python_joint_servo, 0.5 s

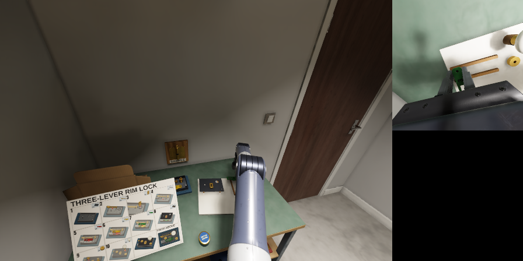R joints 33 74 33 0 73 -106, 612 -353 54, 0 1 -100, -95 30 1, 23. Torso joints 582. Base. Camera 29 123 776, 84 -27 -47, -31 -95 0
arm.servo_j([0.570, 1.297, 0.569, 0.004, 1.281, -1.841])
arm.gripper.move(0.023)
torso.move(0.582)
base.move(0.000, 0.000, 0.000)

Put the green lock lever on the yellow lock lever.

arm.servo_j([0.410, 1.157, 0.794, 0.001, 1.194, -1.753])
arm.gripper.move(0.011)
